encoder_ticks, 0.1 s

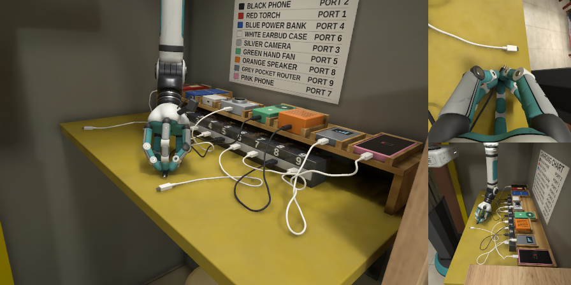R joints 3 77 104 123 -40 109, 351 -147 15, -38 -52 -76, -63 75 -20, 9, tips 0 -14 145, 11 -4 144, 9 10 145, -4 10 143, -9 -6 143. Torso joints 964. Base. Camera 27 -681 300, 62 71 -34, 77 -64 5
2077,2923,3231,3443,1598,3292,9,0,-14,145,11,-4,144,9,10,145,-4,10,143,-9,-6,143,964,0,0,2048

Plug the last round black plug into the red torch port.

2079,2925,3230,3443,1599,3291,0,0,-10,143,8,-2,143,5,7,143,-5,6,142,-9,-3,143,963,0,0,2048
